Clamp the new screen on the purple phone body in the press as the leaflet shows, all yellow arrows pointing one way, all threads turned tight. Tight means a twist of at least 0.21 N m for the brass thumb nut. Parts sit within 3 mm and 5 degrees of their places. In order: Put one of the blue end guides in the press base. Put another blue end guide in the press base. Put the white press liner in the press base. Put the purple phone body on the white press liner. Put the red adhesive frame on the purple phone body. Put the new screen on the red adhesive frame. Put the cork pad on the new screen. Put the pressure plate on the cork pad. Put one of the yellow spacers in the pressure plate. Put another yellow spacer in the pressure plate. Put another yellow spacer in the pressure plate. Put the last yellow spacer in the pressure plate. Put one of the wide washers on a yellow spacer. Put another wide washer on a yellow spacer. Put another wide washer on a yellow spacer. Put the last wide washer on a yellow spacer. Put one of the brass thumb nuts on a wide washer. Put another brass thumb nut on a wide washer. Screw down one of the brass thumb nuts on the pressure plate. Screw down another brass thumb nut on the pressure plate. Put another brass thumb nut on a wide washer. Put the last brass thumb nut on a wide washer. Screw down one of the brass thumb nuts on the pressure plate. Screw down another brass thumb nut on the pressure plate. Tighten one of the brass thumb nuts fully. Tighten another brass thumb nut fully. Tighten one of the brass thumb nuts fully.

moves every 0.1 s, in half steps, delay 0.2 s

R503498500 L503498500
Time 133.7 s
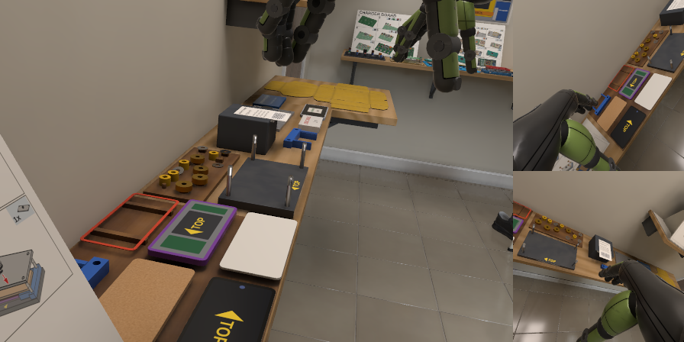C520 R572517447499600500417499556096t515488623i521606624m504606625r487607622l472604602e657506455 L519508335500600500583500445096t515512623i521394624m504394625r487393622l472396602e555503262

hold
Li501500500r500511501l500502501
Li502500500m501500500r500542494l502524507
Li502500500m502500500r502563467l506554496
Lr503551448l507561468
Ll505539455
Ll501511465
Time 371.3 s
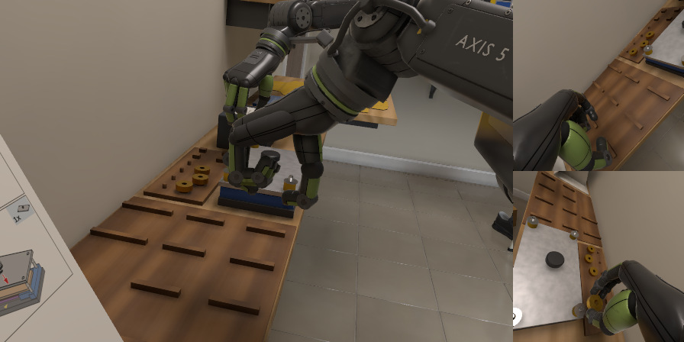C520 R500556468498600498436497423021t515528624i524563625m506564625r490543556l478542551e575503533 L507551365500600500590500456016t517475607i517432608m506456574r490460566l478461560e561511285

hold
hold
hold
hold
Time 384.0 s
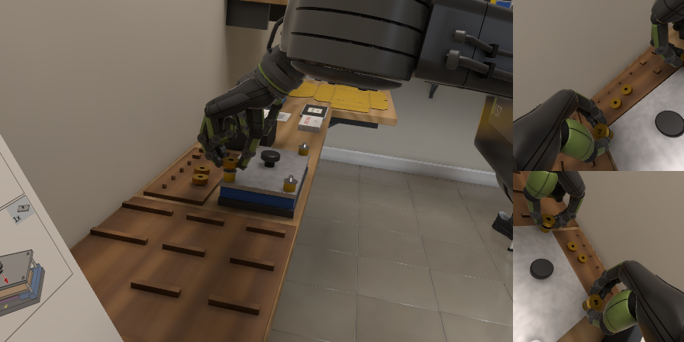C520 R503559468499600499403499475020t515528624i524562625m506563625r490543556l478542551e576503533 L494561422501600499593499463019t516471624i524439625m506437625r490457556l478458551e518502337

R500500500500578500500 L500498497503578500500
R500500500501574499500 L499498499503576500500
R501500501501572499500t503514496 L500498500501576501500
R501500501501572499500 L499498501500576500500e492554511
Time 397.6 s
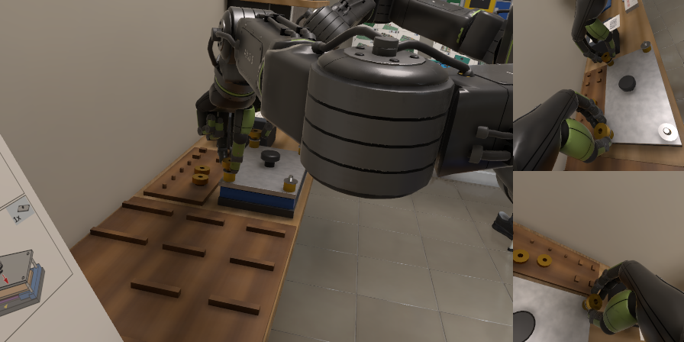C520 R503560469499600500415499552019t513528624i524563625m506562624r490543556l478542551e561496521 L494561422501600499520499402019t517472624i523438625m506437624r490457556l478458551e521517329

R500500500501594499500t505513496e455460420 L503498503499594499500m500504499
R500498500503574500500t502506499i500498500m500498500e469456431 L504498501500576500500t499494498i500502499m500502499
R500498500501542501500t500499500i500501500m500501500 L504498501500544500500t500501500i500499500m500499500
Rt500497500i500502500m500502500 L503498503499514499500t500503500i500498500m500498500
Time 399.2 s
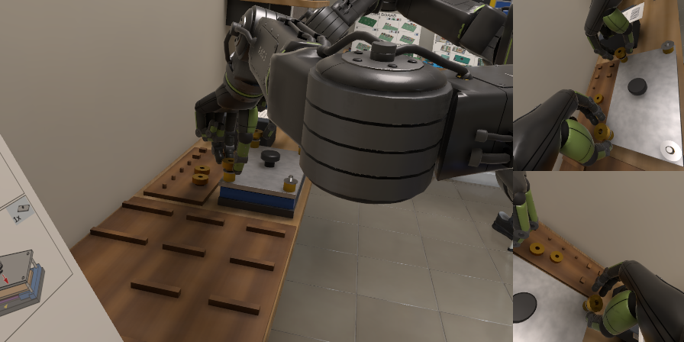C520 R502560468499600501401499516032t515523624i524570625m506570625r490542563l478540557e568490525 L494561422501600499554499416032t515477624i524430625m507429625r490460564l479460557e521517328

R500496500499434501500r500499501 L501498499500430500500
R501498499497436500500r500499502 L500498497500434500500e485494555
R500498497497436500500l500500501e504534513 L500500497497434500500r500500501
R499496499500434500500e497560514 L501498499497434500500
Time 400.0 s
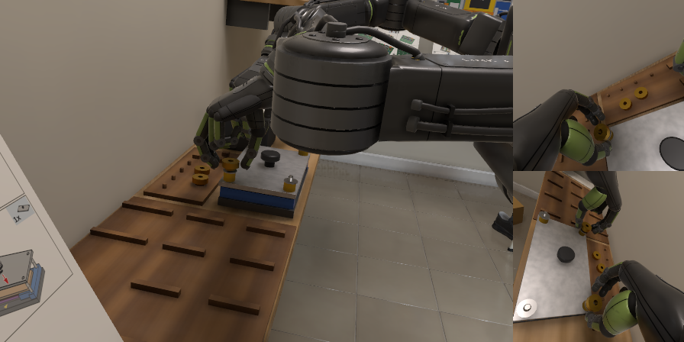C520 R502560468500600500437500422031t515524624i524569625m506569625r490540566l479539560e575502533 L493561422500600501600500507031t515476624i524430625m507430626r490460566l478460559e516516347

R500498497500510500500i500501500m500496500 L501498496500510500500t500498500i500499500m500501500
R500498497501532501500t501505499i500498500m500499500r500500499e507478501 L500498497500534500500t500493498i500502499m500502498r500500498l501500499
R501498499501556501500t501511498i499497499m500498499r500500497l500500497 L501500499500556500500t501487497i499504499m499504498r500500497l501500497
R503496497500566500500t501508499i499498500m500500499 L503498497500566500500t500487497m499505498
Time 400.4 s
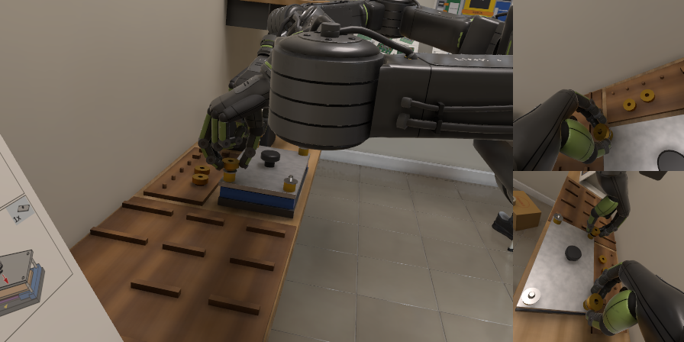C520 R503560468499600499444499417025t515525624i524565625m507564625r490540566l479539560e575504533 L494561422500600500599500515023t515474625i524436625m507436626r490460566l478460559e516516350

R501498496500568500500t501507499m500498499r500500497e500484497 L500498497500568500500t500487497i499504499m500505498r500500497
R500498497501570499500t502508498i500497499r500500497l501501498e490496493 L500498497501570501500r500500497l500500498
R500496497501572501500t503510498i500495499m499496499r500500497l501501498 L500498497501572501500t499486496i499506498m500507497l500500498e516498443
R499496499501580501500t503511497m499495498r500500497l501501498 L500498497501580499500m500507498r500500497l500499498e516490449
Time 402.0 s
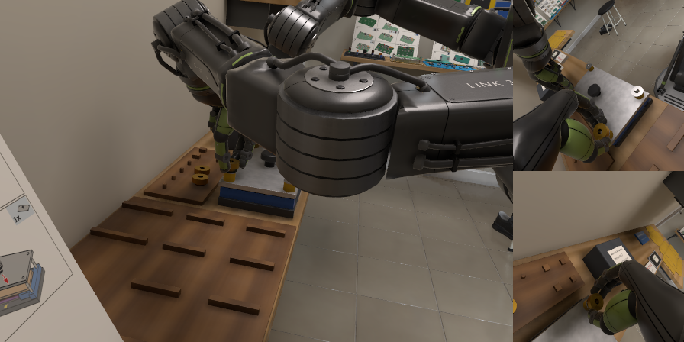C520 R503560469499600501478499598021t513528624i524563625m506564625r490541557l478542552e549492504 L494561422501600499443499418019t516472624i524438625m506437625r490458556l478458551e517522344

Rt501497500i500504500 Lt498505500i500493500m499493500r500500502l500501502
Rm500503500r500499501l500499501 Lt498504500m500495500r500502503l501502503
Rt501500500i500502500m500502500r499499504l500498503 Lt499501500r500501505l500502505
Rl500499502 Lt499499500
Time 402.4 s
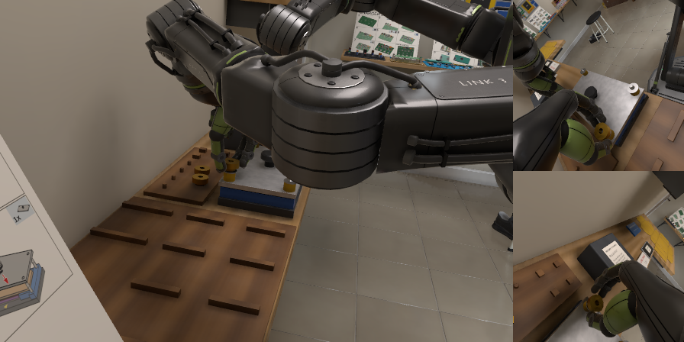C520 R502560469499600501486499599029t513523624i524567625m506568625r491541557l478542551e548490502 L494561422500600499437500422028t517476624i524434625m507432625r490459558l478459552e517522346

Ri500502500m500501500r499500507l501499505 Ll500500503
R503498497t501500500r500500505 L504498499r500500502
Rr500500504l500500503 Lr500500502l500500502
Rr500500502l500500502 L503498500l500500502
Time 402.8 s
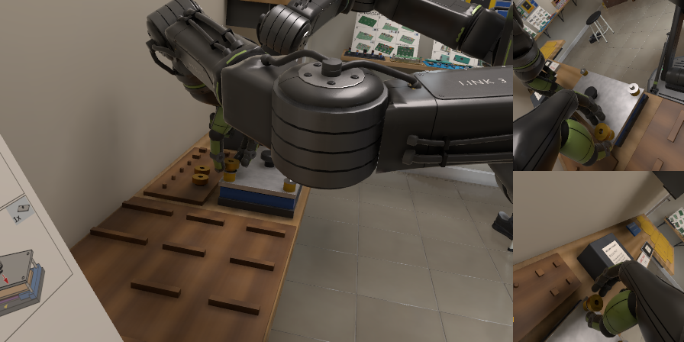C520 R502560469499600501486499599031t514523624i524569625m506570625r490540561l478540555e548490502 L494561422500600499437500422033t515477624i524430625m507430625r491460563l478461557e517522346

R503496500 Lr500500502
Lr500499502
R503498500500498500500l500499501
R501498499500494500500 L501498499500494500500
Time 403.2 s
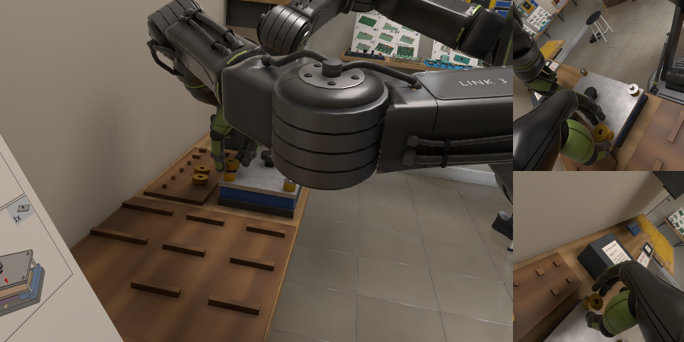C520 R503560469499600501486499599032t515523624i524570625m506570625r490540566l479540559e548490502 L494561422500600499437500422032t515477624i524430625m507430625r491460565l478460559e517522345

R501496499500484500500 L501498499500480500500
R500494500500452500500e519486524 L501498499500448500500
R500496500500420500500 L503496500500420500500
R503496500500406500500 L503496500500408500500
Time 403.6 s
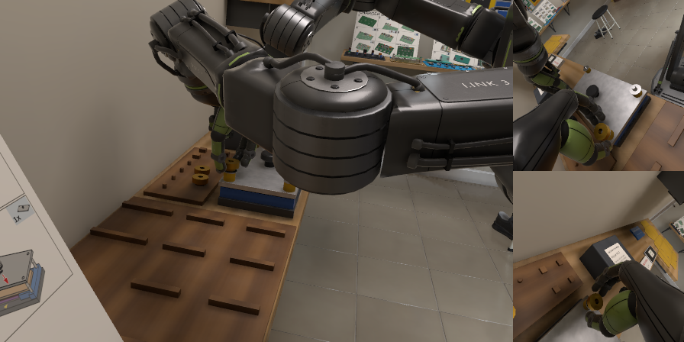C520 R502560468499600501476499597032t515523624i524570625m506570625r490540566l478539559e549490502 L494561422500600499447499415032t515477624i524430625m507430625r491460566l478460559e517522344

R503498500500406500500e552496567 L501496501500406500500
R501498501499408501500 L501498501500408500500
R500498500499410501500 L501498501503412500500e508496477
R500498500500412500500e559510557 L500498500503412500500
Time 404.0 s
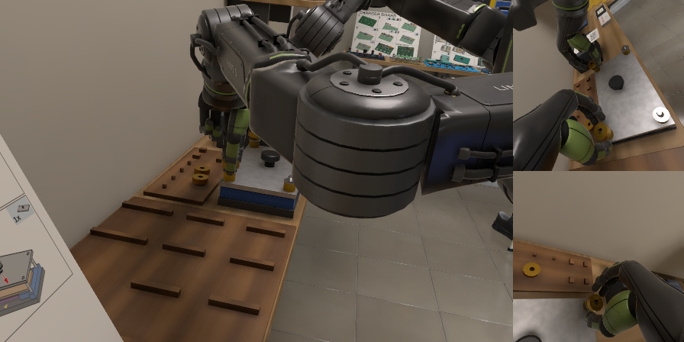C520 R502559468499600501420499559032t515523624i524570625m506570625r490540566l478539559e558488514 L494561422500600499512499401032t515477624i524430625m507430625r491460566l478460559e520521331

R500498500500410500500 L501498499500408500500e495502514
R501498499499410501500e553508543 L500496500500408500500
R503498500497418500500 L500498500500418500500
R501498501499430499500e524500515 L500498500500430500500
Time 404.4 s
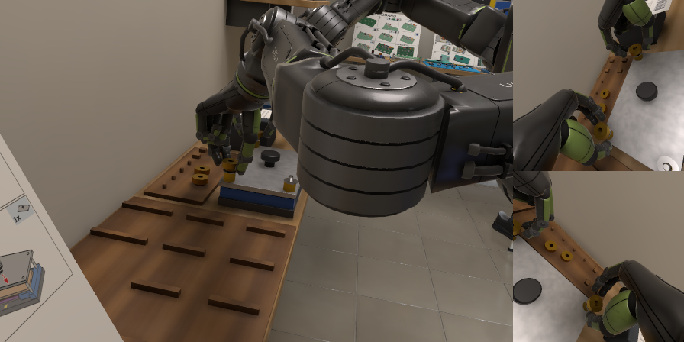C520 R503560468499600501401499487032t515523624i524570625m506570625r490540566l478539559e573490528 L494561422501600500576499435032t515477624i524430625m507430625r491460566l478460559e520520331

R500498500500436500500 L501498499499434501500
R500496497499436501500e504532513 L501498499497434500500
R500496497499434501500e500560517 L501498499499434499500
R500500500499434501500t500502500m500498500e490576510 L501498499499436499500t500497500i500502500m500502500e490494560
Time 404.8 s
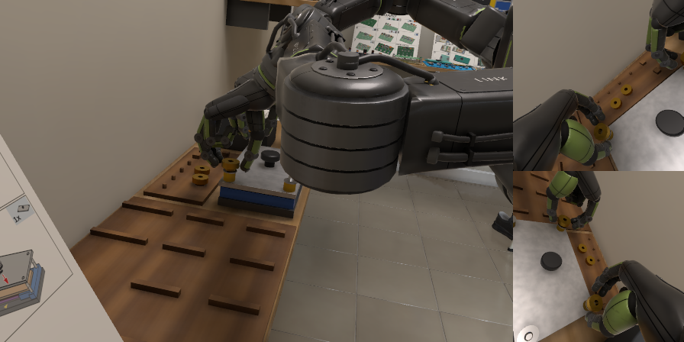C520 R503560468499600501416500446032t515523624i524570625m506570625r490540566l478539559e576490531 L494561422500600500597500475032t515477624i524430625m507430625r491460566l478460559e518520338

R503500500500450500500t500504500i500491500m500496500 L503500497500450500500t500495500i500504500m500505500e492482545
R504498499500470500500m500496500 L503498497499472501500t500495500i500504500
R501496496500490500500t500504500i500497500m500496500 Lt500495500i500504500m500505500e497480509
R501496496500506500500t500499500i500498500m500496500 L501498496500506500500t500501500i500504500m500505500
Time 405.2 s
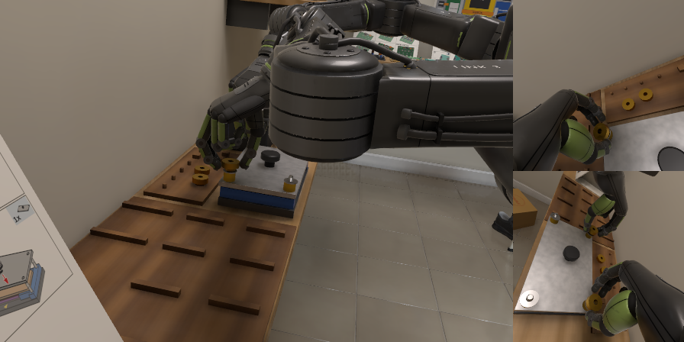C520 R502560468499600500444499417026t515525624i524566625m506567625r490540566l478539559e575503533 L494561422500600500599500516026t515474624i524433625m507433625r491460566l478460559e516518349

R501496499500528500500t500501500i500501500m500501500 L500498497500528500500t500501500i500504500m500501500e502484475
R500498500501552501500t501505499i499498500m500500499r500500499l501500499 L500498500500552500500t500494499i499501500m500501499
R501498499501566501500t501507499i499498500m500499499r500500497l501500497 L501498499501566499500t500488497i499502499m499502498r500500497l501500498
R503498497500568500500i499497499 L503498497501568499500t500486497m499504499e513516443
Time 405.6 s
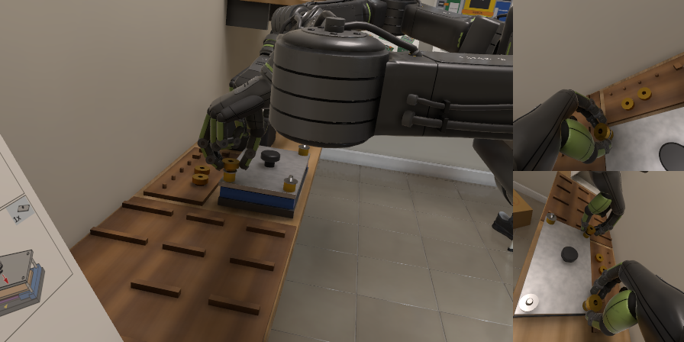C520 R503560468499600500435499424024t515525624i524564625m506565625r490540566l478539559e576502533 L494561422500600500600500504023t516475625i524437625m507436626r491460566l478460559e516515348

R500498497500570500500t501507499i500495499m500498500r500500497l501500497e491494494 L501498499500570500500t500487496i500504498m500505498l501500497
R500498497500572500500t502509498i499494498m500497499r500500497l501501497 L500498500500572500500t499486496i499506498m500506498r499500497
R500498497500578500500t503510497 L500498500503578500500l500500498
R500498497500586500500t504512497i499494498m500496499r500500497l500500498 L501498499503584500500i499505499r500500497l500500498
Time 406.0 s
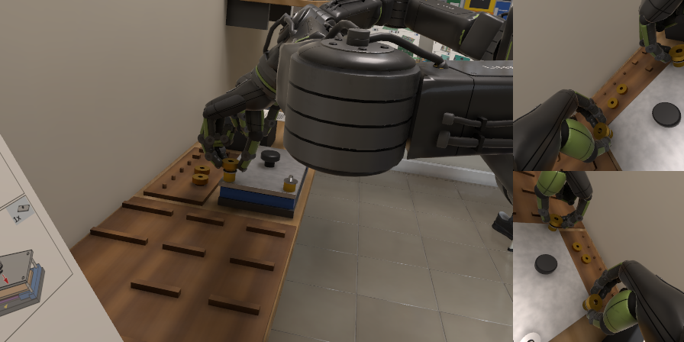C520 R503560468499600500406499466021t513527624i524563625m506564624r490540562l479539556e577498533 L494561422501600499589499454021t516471624i524436625m506436625r491460563l479460557e518516336

R500498497501590501500t504512497r500501497l500500498 L501498499503588500500r500500497l500500498
R500496497501588501500e437486447 L500498500501590499500
R500496497500588500500r500501498l500501498 L500498500500588500500r500499497l500499498
R501498499500590500500 L501498501501588501500
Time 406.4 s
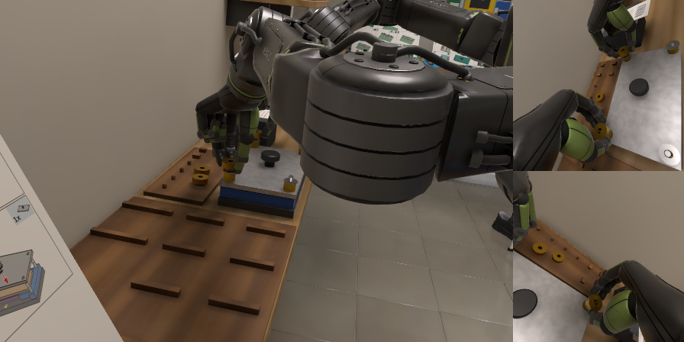C520 R503560468499600500404499528020t513528624i524563625m506562624r490540559l479540553e568497527 L494561422501600499545499410020t516472624i523436625m506436625r490460560l479460554e521517328

R501498499501590499500e440496430 L501498501503590500500
R500498497501592499500t505513497i499494498r499501499l500501499e445488427 L501498501501592499500t498486496r500499498l500499498
R503498497501594499500e452466417 L503498500500594500500
R503498497501578499500t503506499i499497499m500498499e468458430 L504498501500578500500t499493498i500503499m500502499r500499500l500500499
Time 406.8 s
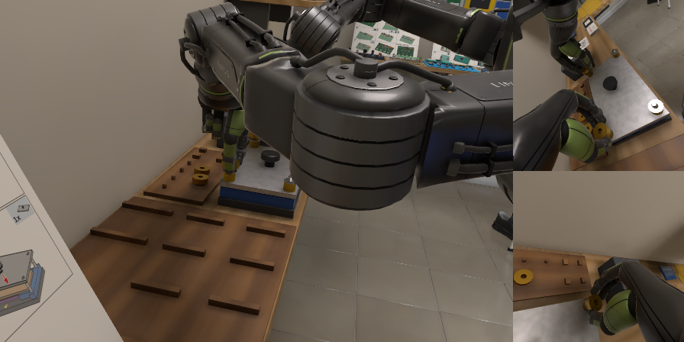C520 R503560469499600501449499586020t513528624i524562625m506563624r490541557l479541551e553495511 L494561422500600499472499404020t517472624i523436625m506437625r490459557l478459552e519521336

R501496499501546499500t500499500i500499500m500499500r501499501l500499501 L503496503500546500500t500501500i500501500m500501500r500501501l500501501
R501496499t500497500i500502500m500502500 Lt500502500i500498500m500498500
R501498499499498499500t501495500i500504500m500504500 L504498501499498499500t500504500i500496500m500496500
R503498497499470499500i500504500 L503498500499472499500i500496500m500495500
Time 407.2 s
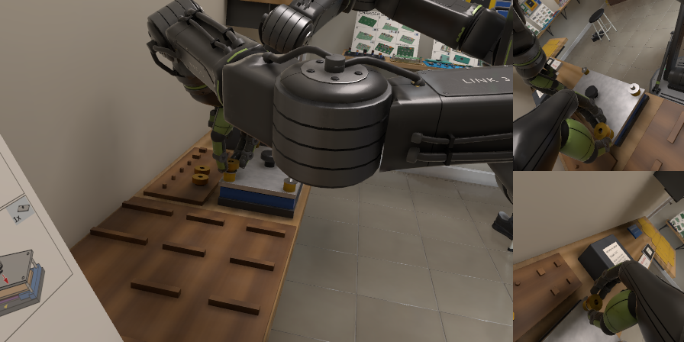C520 R502560469499600502484498599022t512527624i524563625m506564625r490541557l478541552e549490502 L494561422500600500439500421022t517473624i524436625m506436625r490459557l478459552e517521344

R501498499500436500500t500498500e526486536 L501498499499436501500
R503498500500414500500i500502500m500502500r500500501l501500501 L503498497499414501500t499501500m500498500r500500502l501500502
R504496499500408500500t501500500i500502500m500502500r500499502l501499503 L504498499500408500500i500499500m500498500r500500504l501501504
R503498500500410500500i500502500m500502500r499501505l500499503e550500563 L501498501501408499500i500498500r500501504l500501503
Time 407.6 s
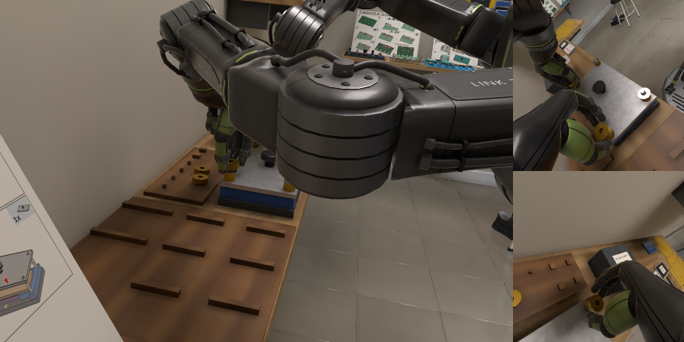C520 R502560468499600501454499589029t513523624i524567625m506567625r491540558l478540552e551488505 L494561422500600499466499406030t517476624i524432625m506432625r490459557l478460552e518521339

R501498501500412500500t502500500r499500504 L501498501503412500500t499500500r500502503e511490469
R500498500500412500500i500501500r500500503l500500502 L501498501500414500500r500501503l500500502e505500486
R500498500500412500500m500501500r500499503 L501498499500412500500
R501498501500412500500r500500502l501500502e556514549 L500498500500410500500
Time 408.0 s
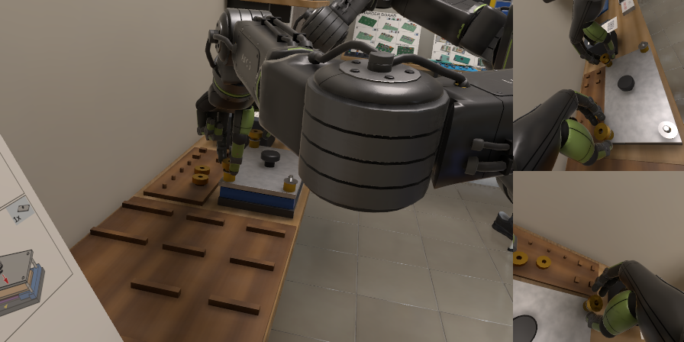C520 R502560468499600501408499540032t514523624i524570625m506569625r490540562l478539555e562488519 L494561422501600500532499405032t516477624i524430625m506430625r491461562l478461555e521519328

R503500500499414499500r500500502e547502535 L500498500500412500500r500500502l500500502
R503500500499424499500r500500502l500500502 L500496500500422500500
R500498500497432500500l500500502 L501496499500430500500r500499501
R500498500497436500500 L501498499499434501500r500499501l501500501
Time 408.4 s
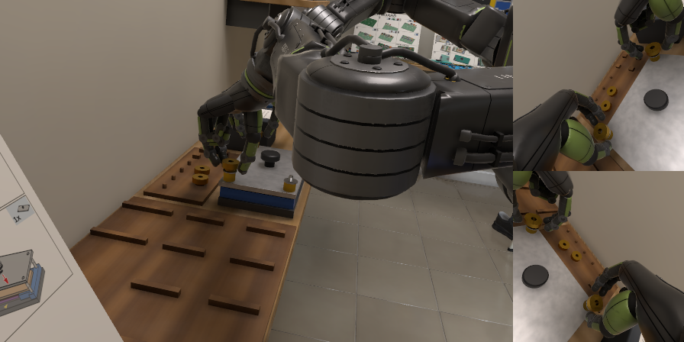C520 R503560468499600501403500477032t515523624i524570625m506570625r490540565l479539557e573490529 L494561422501600500582499443032t515477624i524430625m506430625r490461565l478461558e520518331

R500496497499436501500l500500501e503532511 L501500499499436501500
R501498499500436500500e496560513 L500498497499434499500
R501498499500436500500t500504500i500496500m500496500e487574507 L500498497499436499500t500495500i500504500m500504500
R503498500499452501500t500509500m500491500 L501498499500454500500
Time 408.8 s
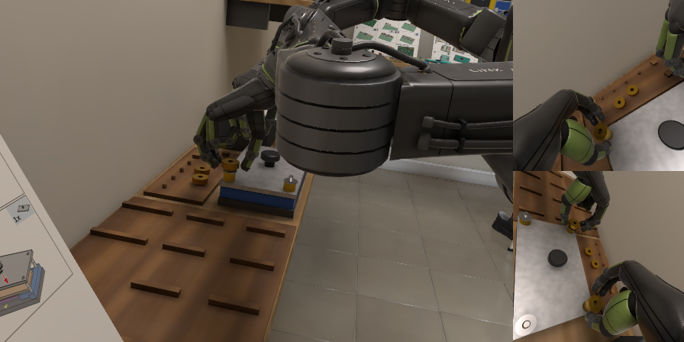C520 R502560468499600500425499434032t515523624i524570625m506570625r490540566l479539559e576494532 L494561422500600501599500489032t515477624i524430625m506430625r491460566l479461559e517518341

R504498499499474501500t500503500i500496500m500496500 L503498497499476501500t500495500i500504500m500504500e496488524
R503496497500490500500t500497500i500496500m500496500 L503498497497490500500t500501500i500504500m500504500
Ri500496500m500497500 Lt500501500i500504500m500504500
Rt500503500i499500500m500500501 Lt500499500i500502500m500502500
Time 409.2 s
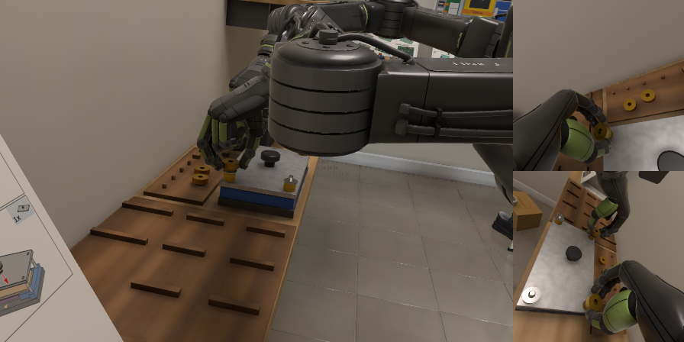C520 R503560468499600499447499415024t515526624i524566625m506564625r490540566l478539559e575504533 L494561422500600500598500518024t515473625i524434625m506434625r491460566l479461559e516518350

Rt500509499i499500499m500499499r500501498l501500499 Lt500493498m500501499r500500499
Rt501514498i499497499m500497498r500500497l501500497 Lt501487497i499503499m500503498r500500497l500500498
R503498497t501515497i500495499m500495498r500500497 L503498497t501487497i499504499m500504498
R501500496500502500500t501514496r500500497l501500497 L500498497503502500500t501488497i499506498m500506498r500500497l501500497
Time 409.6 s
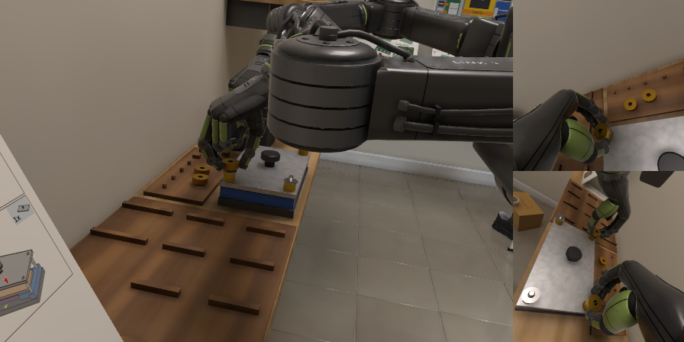C520 R503560468499600499447499415022t515526624i523564625m506563625r490540565l479539559e575505533 L494561422500600499598500519022t515473624i524436625m506436625r491460566l479461559e516517351

R501500496500508500500t501514496i499493498m499493498r500500497l501500498 L500498497503506500500t501488497r500500497
R501502496501524499500r500500497l500500498e504482501 L500498497500522500500i499506498m500506498l501500498
R501502496501546499500t502514496r500500497l500500498 L501498499500546500500t501487496i499506498m500506498r499500497l500500498
R501502499503562500500t503515496m500495498r500500497l500500498 L501498499500562500500t501486496l500500498
